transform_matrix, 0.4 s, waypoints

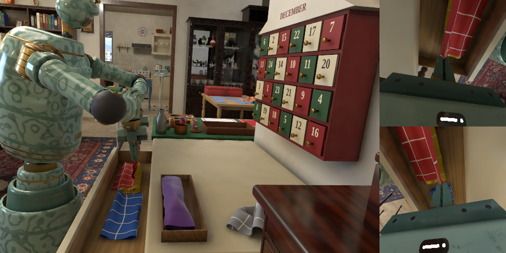R 414 -126 760, 11 0 -99, 99 1 11, 3. L 410 102 760, 11 -1 -99, -99 1 -11, 3. Base. Camera 492 -1152 1118, 12 97 -21, 99 -11 6
right matrix: -0.006 0.994 0.112 0.414 1.000 0.006 0.000 -0.126 -0.001 0.112 -0.994 0.760; gripper: 0.003
left matrix: -0.012 -0.994 0.107 0.410 -1.000 0.011 -0.007 0.102 0.006 -0.107 -0.994 0.760; gripper: 0.003
base: 0.000 0.000 0.000

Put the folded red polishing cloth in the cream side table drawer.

right matrix: -0.007 0.978 0.211 0.437 1.000 0.006 0.001 -0.127 0.000 0.211 -0.978 0.735; gripper: 0.005
left matrix: -0.011 -0.978 0.206 0.434 -1.000 0.009 -0.010 0.102 0.008 -0.206 -0.979 0.735; gripper: 0.005
